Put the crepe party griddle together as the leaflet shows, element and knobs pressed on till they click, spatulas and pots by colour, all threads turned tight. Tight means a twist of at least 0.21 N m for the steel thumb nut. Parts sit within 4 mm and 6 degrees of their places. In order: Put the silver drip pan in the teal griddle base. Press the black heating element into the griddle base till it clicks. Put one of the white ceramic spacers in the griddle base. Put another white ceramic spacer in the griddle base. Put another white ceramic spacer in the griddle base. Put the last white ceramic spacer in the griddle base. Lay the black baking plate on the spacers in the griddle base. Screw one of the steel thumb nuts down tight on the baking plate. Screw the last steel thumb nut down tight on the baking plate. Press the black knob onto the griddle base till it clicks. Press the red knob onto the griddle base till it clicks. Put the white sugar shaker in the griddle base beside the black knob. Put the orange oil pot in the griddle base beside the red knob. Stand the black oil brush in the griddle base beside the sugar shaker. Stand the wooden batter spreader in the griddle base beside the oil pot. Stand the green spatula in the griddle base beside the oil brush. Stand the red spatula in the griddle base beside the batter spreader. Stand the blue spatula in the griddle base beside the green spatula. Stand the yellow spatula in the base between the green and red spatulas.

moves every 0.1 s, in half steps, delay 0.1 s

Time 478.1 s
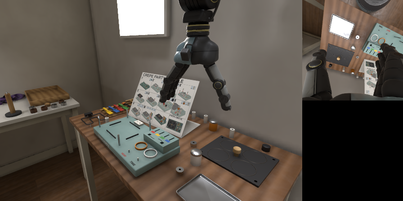C520 R530544377500600501416500554152t500408676i530590678m500590678r470590678e456410316

hold
B505500503
B516500512
B531501523
R500502508 B544501532
B553502536
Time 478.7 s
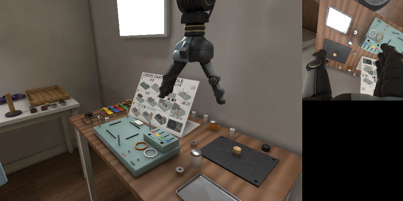C520 R530544396500600501413499549152t500408676i530590678m500590678r470590678e460410331

B555502539
B552502537
B544501530
B532501521
B516500512
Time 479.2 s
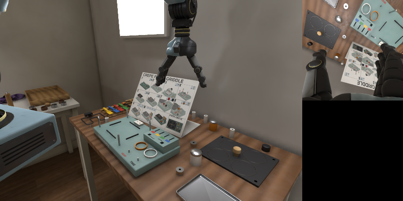C520 R528545436500600500407500538152t500408676i530590678m500590678r470590678e466410362

R500498494
hold
hold
hold
hold
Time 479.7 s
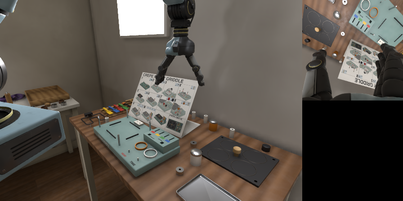C520 R527544437500600500407500537152t500408676i530590678m500590678r470590678e466410363

hold
hold
hold
hold
R505508470500514500500t500502500i500498500m500498500r500498500
R509520438500530500500t500505500i500495500m500495500r500495500
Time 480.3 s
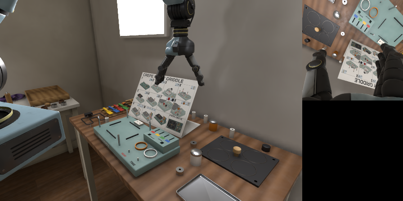C520 R528545435500600500409500541152t500408676i530590678m500590678r470590678e466409363

R514524414500544500500
R514528406500556500500t500504500i500496500m500496500r500496500
R512528410500560500500t500503501i500499500m500499500r500499500
R512524416500562500500t500514504i500493502m500493502r500493502
R512522422498562500500t500501500i500499500m500499500r500499500
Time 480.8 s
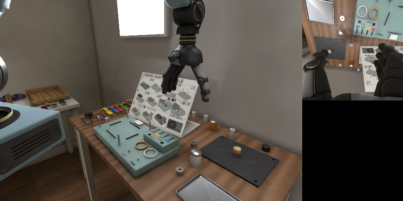C520 R532553409500600501446499584141t500418678i530582679m500582679r470582679e463407357

R512524426498562500500t500506502i500496501m500496501r500496501
R512522430498560500500t500494498i500502499m500502499r500502499
R510520430500560500500t500502500i500499500m500499500r500499500
R512520430500560500500t500511502i500495501m500495501r500495501
R510522430498562500500t500497498i500502499m500502499r500502499
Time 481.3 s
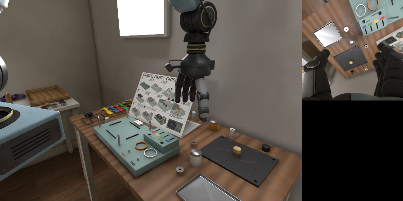C520 R535558392500600501495499600138t500420678i530581679m500581679r470581679e463406355

R512522430498562500500
R512522428498560500500
R512522422500560500500
R512524420500562500500
R512526412498560500500
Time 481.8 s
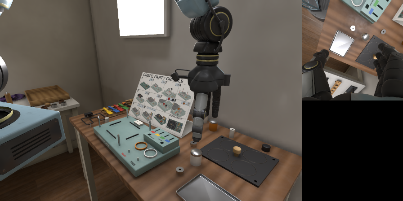C520 R538565371500600501552500585145t500415676i530583678m500583678r470583678e466407353

R512528410498556500500
R512524424500542498500
R509516446500526498500
R505510466498514500500
R502506480498508500500
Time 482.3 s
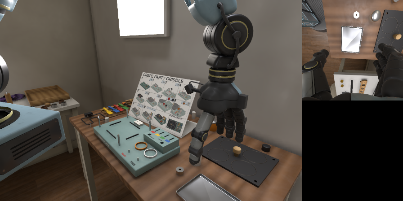C520 R541570353500600500579500562146t500414676i530583678m500583678r470583678e470409350

R502502490500504500500
R500500496
hold
hold
hold
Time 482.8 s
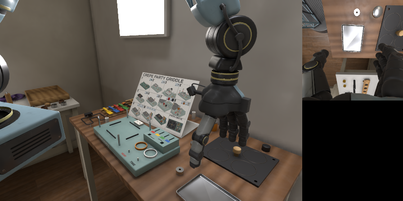C520 R541571352500600500579500561146t500414676i530583678m500583678r470583678e471410350

R500506500e500508502
R500520500e500520502
R500534500e500534500
R500544500e502542500
R500552500e508548502
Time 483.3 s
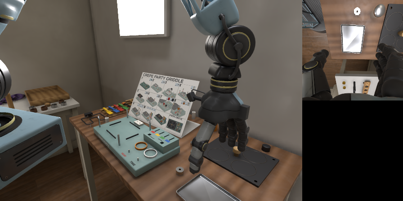C520 R541578352500600500579500561146t500414676i530583678m500583678r470583678e471416350

R500548502e504544500
R500542500e500542500
R498538500e498540500
R498540500e498540500
R500542500e500542500
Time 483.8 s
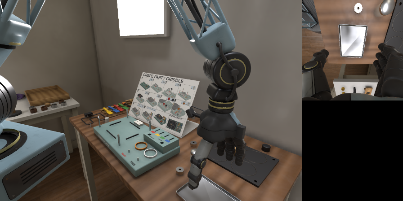C520 R541591352500600500579500561146t500414676i530583678m500583678r470583678e472428350

R500540500e500542500
R500540500e500540500
R500538500e500540500
R500540500e500540500
R500536500e498540500
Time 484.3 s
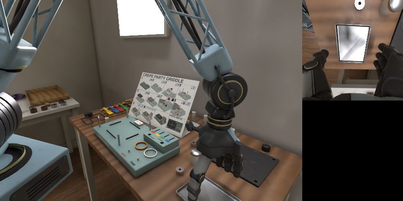C520 R541601352500600500579500561146t500414676i530583678m500583678r470583678e472439350

R500528500e492536498
R500514500e492522498
Re496506500
hold
hold
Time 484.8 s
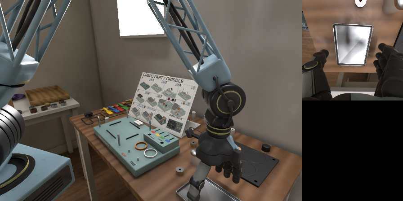C520 R541605352500600500579500561146t500414676i530583678m500583678r470583678e470444350

hold
R500504500
R498518500
R498534500
R498542500498500500500
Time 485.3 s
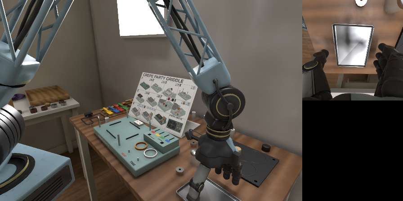C520 R541610352500600500579500561146t500414676i530583678m500583678r470583678e473446350

R498540500
R498532500
R500524498
R500514500
hold
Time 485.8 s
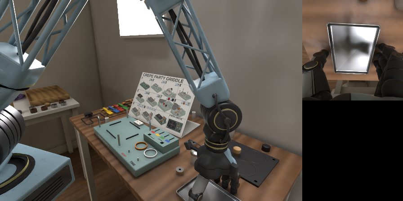C520 R540616352501600500579500561146t500414676i530584678m500584678r470583678e478449351

hold
Rt500503500i500498500m500498500r500498500
Rt500507500i500494500m500494500r500495500
Rt500510500i500491500m500491500r500491500
Rt500513500i500488500m500488500r500488500
Rt500511501i500486501m500487501r500487501
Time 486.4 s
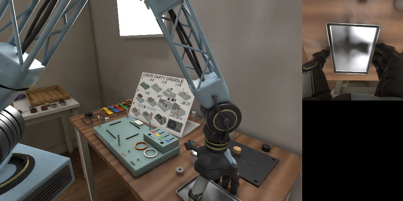C520 R541616352501600500579499561138t500418675i530580677m500579677r470579678e478449351

Rt500509501i500487501m500487501r500487501
Rt500495501i500492501m500493501r500493501
Rt500498501i500497501m500498501r500498501
Rt500503502i500496501m500497501r500497501
Rt500510502i500494501m500494501r500495501
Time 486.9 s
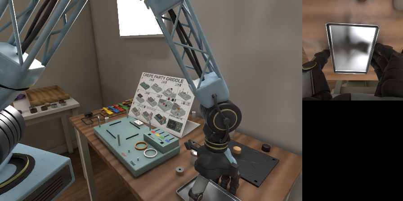C520 R541615352501600500579499561130t500419676i530572677m500572678r470572678e478449351

Rt500511502i500493501m500493501r500493501
Rt500512502i500491501m500491501r500491501
Ri500490501m500491501r500491501
hold
Rt500512501m500491501r500491501
R496506498
R496502498
R496494498
R498472498
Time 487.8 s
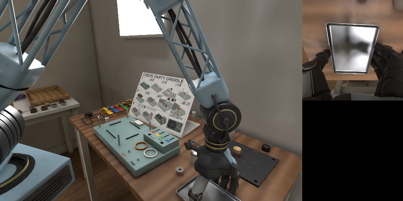C520 R541615352501600500579499561125t500422676i530571677m500571678r470571678e477449351

R500446502
R496420506
R490404512
R477402527
R463412545
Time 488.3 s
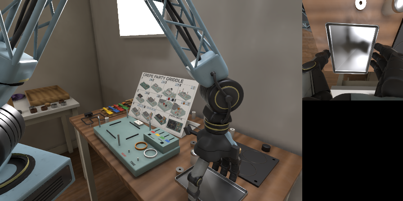C520 R539597354500600500579500561125t500421675i530570677m500570678r470570678e461438350

R451432561
R440450573500500500500
R436468581
R432480582
R432490582
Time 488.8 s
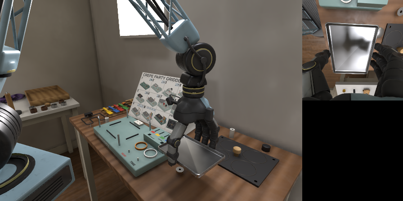C520 R522582375501600499579500561125t500421675i530570677m500570678r470570678e443431352

R432494584
R432498584
R432498584
R432500582
R430500584
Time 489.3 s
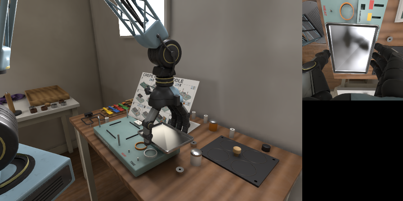C520 R505581395501600499579500561125t500421675i530570677m500570678r470570678e434429356

R432498584502500500500
R432498584
R432498582
R432500584500500500500
R432502584
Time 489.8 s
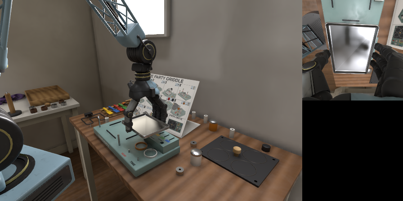C520 R486581418501600499579499561125t500421675i530570677m500570678r470570678e428429362

R432506582
R432512582
R434520582
R438536577502500500500
R444548567
